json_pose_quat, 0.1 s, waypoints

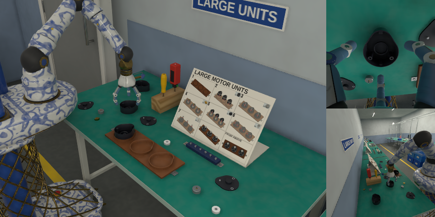R 442 -123 62, 0 1 -100, -68 -73 -1, 105, tips 0 -61 146, 52 30 146, -53 31 146. Base. Camera -415 -1290 871, 59 62 -51, 73 -69 1
{"arm": {"position": [0.442, -0.123, 0.062], "rotation": [0.004, -0.930, 0.368, 0.001], "gripper": 0.105, "thumb": [0.000, -0.061, 0.146], "index": [0.052, 0.030, 0.146], "middle": [-0.053, 0.031, 0.146]}, "base": [0.000, 0.000, 0.000]}

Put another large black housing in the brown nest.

{"arm": {"position": [0.442, -0.125, 0.033], "rotation": [0.005, -0.930, 0.367, 0.001], "index": [0.053, 0.030, 0.146]}}
